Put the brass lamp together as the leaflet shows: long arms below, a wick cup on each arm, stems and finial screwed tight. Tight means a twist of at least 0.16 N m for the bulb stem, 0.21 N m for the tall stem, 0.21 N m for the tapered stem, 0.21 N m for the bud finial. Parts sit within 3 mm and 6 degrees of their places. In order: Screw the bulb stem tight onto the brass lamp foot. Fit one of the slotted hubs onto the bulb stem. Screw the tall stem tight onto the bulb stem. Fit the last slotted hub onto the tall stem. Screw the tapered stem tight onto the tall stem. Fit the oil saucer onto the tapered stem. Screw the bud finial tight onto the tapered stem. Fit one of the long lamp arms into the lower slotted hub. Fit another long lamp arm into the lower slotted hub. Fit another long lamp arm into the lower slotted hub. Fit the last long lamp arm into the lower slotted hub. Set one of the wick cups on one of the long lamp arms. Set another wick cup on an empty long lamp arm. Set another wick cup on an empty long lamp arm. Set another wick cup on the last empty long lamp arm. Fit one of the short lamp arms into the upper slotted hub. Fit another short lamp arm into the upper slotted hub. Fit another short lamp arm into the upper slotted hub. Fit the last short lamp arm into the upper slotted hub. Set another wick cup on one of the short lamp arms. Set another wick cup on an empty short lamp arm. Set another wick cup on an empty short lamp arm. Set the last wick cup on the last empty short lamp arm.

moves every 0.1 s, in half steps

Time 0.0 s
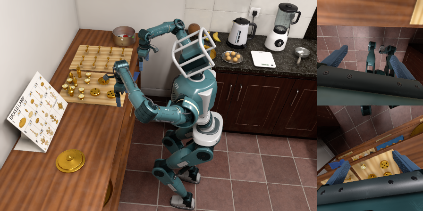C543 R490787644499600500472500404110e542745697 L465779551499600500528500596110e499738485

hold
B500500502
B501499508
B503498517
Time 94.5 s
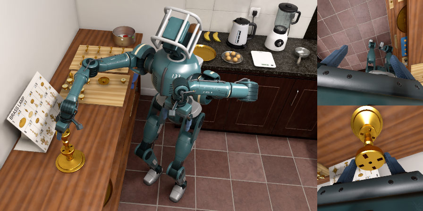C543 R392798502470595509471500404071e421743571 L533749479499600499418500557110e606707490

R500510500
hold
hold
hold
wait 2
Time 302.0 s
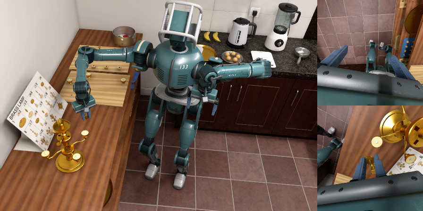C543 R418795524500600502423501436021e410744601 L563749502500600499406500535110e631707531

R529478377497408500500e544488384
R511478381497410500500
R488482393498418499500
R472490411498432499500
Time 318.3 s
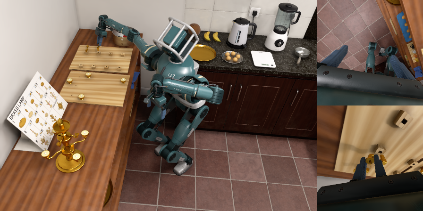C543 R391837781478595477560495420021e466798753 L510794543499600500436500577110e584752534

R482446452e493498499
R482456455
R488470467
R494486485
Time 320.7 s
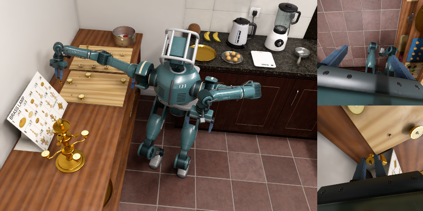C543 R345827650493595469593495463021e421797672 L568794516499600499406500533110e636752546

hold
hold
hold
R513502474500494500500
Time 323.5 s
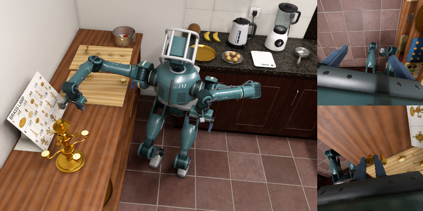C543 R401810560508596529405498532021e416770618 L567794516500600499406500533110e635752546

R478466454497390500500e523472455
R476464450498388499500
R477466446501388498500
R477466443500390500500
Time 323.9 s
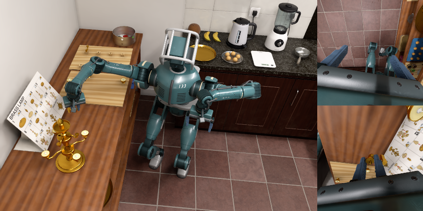C543 R396802549485596525412499452021e420766608 L567794516500600499406500533110e635752546

R479466440498390499500
R482466439498390499500
R486468438500390500500e514486486
R490468438500390500500
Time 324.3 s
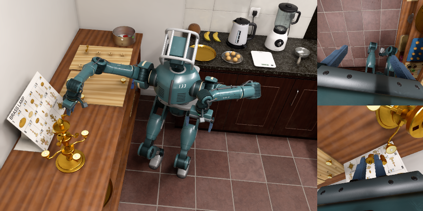C543 R393795536473596506475499403021e424763604 L567794516500600499406500533110e635752546

R498470442501392498500
R501476447501394498500
R504484457502406501500
R504496473499432502500
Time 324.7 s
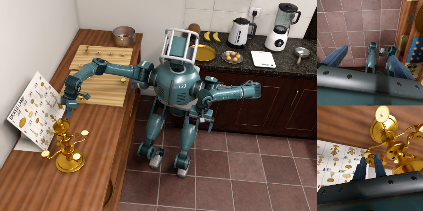C543 R393790526475596487546500411021e425763601 L567794516500600499406500533110e635752546

R502504484500458500500
R501504493500480500500
hold
hold
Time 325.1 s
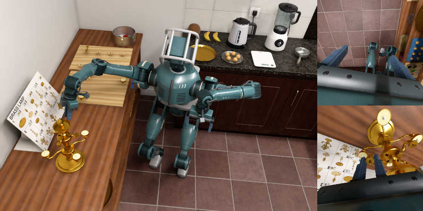C543 R393791524477596484557500418021e424764601 L567794516500600499406500533110e635752546

hold
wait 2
R500500503
hold
hold
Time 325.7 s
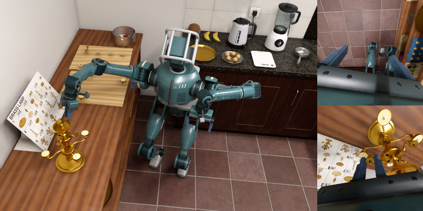C543 R393791525477596484557500418021e424764602 L567794516500600499406500533110e635752546

hold
R498504483500498500500
R498508468499496502500
R499508469
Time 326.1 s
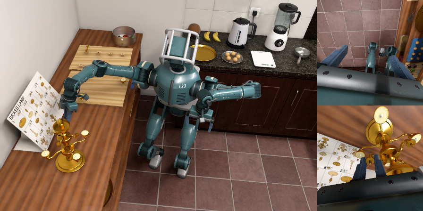C543 R393792521477596484558500419021e426764598 L567794516500600499406500533110e635752546

R501506480
R499508492
R500512497
R500514500
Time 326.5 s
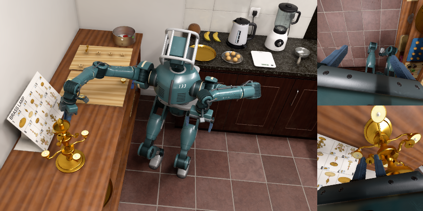C543 R393794519477596483558500419021e426765596 L567794516500600499406500533110e635752546

R500512500
R500508500
hold
R499500502
hold
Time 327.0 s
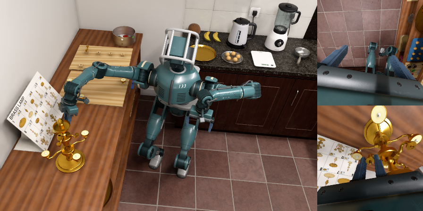C543 R393796519477596483558500419021e426766597 L567794516500600499406500533110e635752546

hold
hold
R500510500
R500520500
R500516500
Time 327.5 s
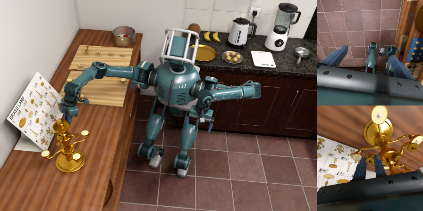C543 R393798519477596483558500419021e425767598 L567794516500600499406500533110e635752546

hold
hold
hold
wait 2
R500502500500500500514
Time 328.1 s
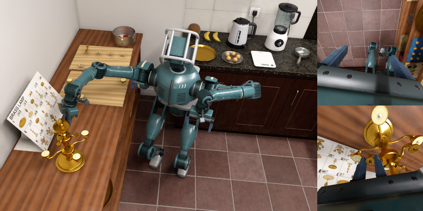C543 R393799519477596483558500419021e424767598 L567794516500600499406500533110e635752546

hold
hold
hold
R500492500
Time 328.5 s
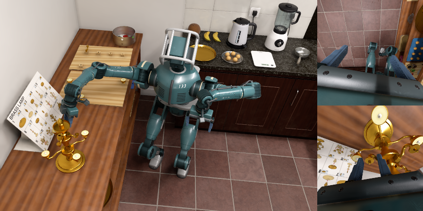C543 R393799519477596483558500419035e424767598 L567794516500600499406500533110e635752546

R500474500
R501464508
R506468525
R509480546e483486547
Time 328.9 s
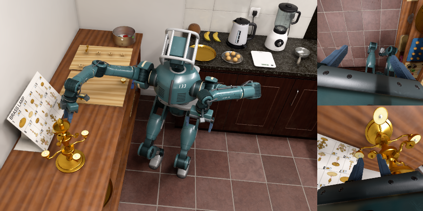C543 R394792522477596483558500419035e425765599 L567794516500600499406500533110e635752546

R520488565501500498500e474490571
R523494567
R517500552500500500500
R508504532
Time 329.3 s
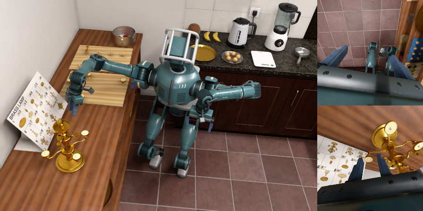C543 R398791535477596483558500419035e420765613 L567794516499600499406500533110e635752546

R503502515500500500500
hold
R500500500
hold
B499499497
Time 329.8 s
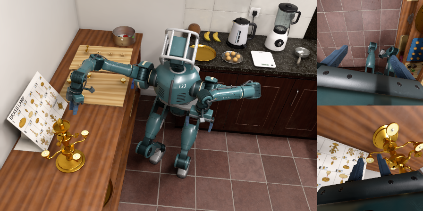C543 R398792536477596483558500419035e419765615 L567794516500600499406500533110e635752546

B496498488
B492495474
B487493459
B483491447
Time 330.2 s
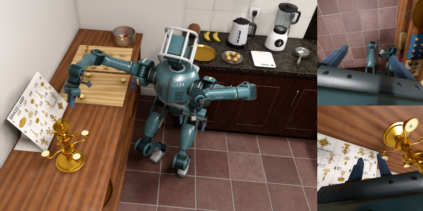C543 R389792554475596485551500414035e418765628 L556794519499600499409500542110e629752543

B480489437
B478488431
B477488427
B477488426
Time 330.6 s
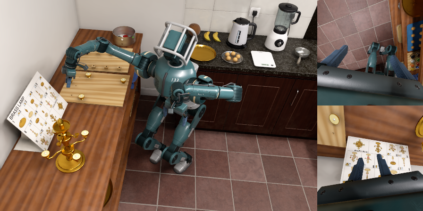C543 R377792599473596491531500405035e420765664 L533794530499600500420500560110e610752539

B478489430
B480490437
B482491445
B486492456
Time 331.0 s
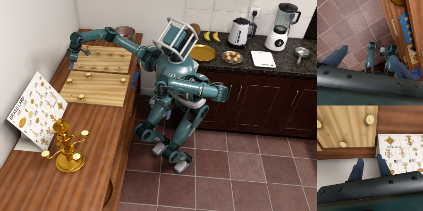C543 R374792640471596495514499401035e429765697 L515794543499600500432500573110e591752538

B491495469
B496497484
hold
hold
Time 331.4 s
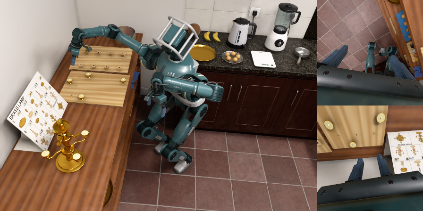C543 R374792649471596497510499400035e432765707 L511794546499600500435500576110e585752538

hold
hold
hold
R487514507500526497500
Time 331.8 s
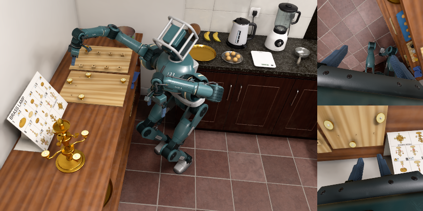C543 R374792649471596497507499400035e432765707 L511794546499600500435500576110e585752538

R473528517499556494500
R468544528498582493500
R467552538497600495500
R473554543497610495500
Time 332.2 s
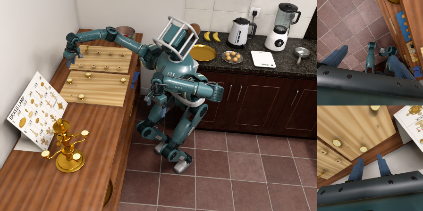C543 R368800654478597510455499411035e430767701 L511794546499600500435500576110e585752538

R481554543495614496500
R489554545496614499500e493514489
R495552547497612500500
R501548550499612502500
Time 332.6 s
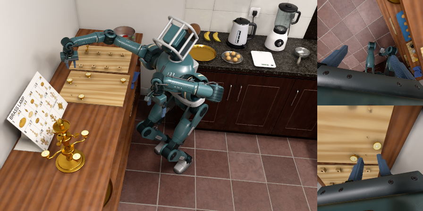C543 R365813665495598520401498485035e428771698 L511794546499600500435500576110e585752538

R507550552499614502500
R513548554500614503500
R516544557502614501500
R520542555503612500500
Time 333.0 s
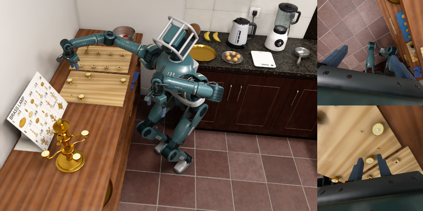C543 R368823677511598518423497564035e427776703 L511794546499600500435500576110e585752538

R525542556504612498500e505518542
R528538555505612497500
R528536558504614495500
R528534558503614493500
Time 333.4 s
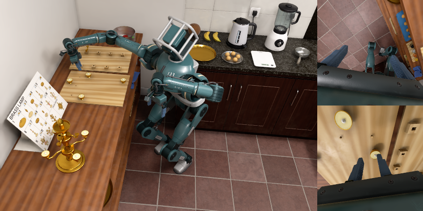C543 R374831689524597505496496600035e429781714 L511794546499600500435500576110e585752538

R526530557500612490500
R524526560497612490500
R518524563496612489500
R513520567493612489500
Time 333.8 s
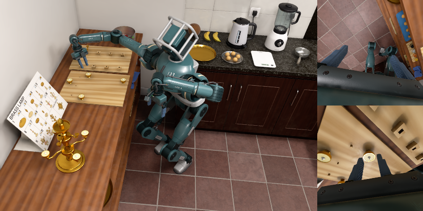C543 R378837702526594480571495570035e436788730 L511794546499600500435500576110e585752538

R507516572490612490500
R499512581486612492500
R490508592484610495500
R481502607483608499500e561566552
